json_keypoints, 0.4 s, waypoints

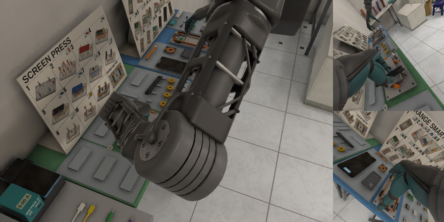R 158 -339 91, 0 0 -100, 100 0 0, 96, tips 15 -12 123, 21 106 124, 4 106 125, -13 107 122. L 273 209 72, 6 -3 -100, 16 99 -2, 6, tips 16 -31 124, 16 -59 125, 6 -45 62, -10 -43 56. Base. Camera 83 781 801, 13 -67 -73, -98 -21 2
{"right": {"points": [158.3, -339.5, 211.0, 100.0, -339.3, 91.2, 216.0, -339.3, 90.8], "thumb": [15.0, -12.1, 123.1], "index": [21.1, 105.7, 124.2], "middle": [4.0, 106.4, 125.3], "ring": [-12.5, 106.7, 121.6]}, "left": {"points": [265.8, 212.4, 191.8, 274.9, 221.2, 71.8, 270.7, 195.9, 72.4], "thumb": [16.5, -31.1, 124.2], "index": [16.5, -58.5, 125.2], "middle": [6.5, -44.9, 62.3], "ring": [-10.0, -42.8, 55.6]}, "base": [0.0, 0.0, 0.000]}

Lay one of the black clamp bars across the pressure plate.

{"right": {"points": [158.2, -339.5, 211.0, 99.9, -339.2, 91.2, 215.9, -339.3, 90.8], "thumb": [14.9, -12.0, 123.1], "index": [21.1, 105.6, 124.3], "ring": [-12.6, 106.7, 121.6]}, "left": {"points": [266.3, 212.7, 187.0, 275.1, 218.6, 67.0, 271.9, 198.8, 67.5], "thumb": [18.4, -48.1, 119.1], "index": [18.4, -42.6, 118.7], "middle": [6.5, -45.0, 62.1], "ring": [-10.0, -42.0, 56.0]}, "base": [0.0, -0.2, 0.000]}
